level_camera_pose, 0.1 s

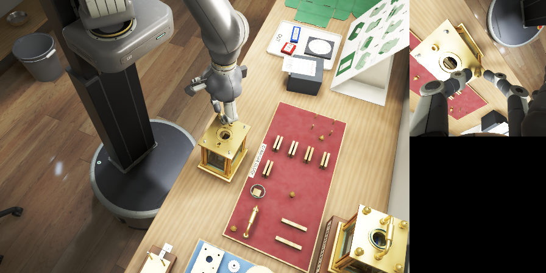R 40 718 567, 0 100 0, -40 0 91, 21, tips 0 -23 176, 30 124 157, 0 21 178, -30 125 157. Base. Camera 885, -1 83 56, 100 1 0
R510679392500600500460500591021t500500500i500500500m500500500r500500500 B500500500

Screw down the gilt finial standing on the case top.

R510679392500600500436500577013t500504500m500495500
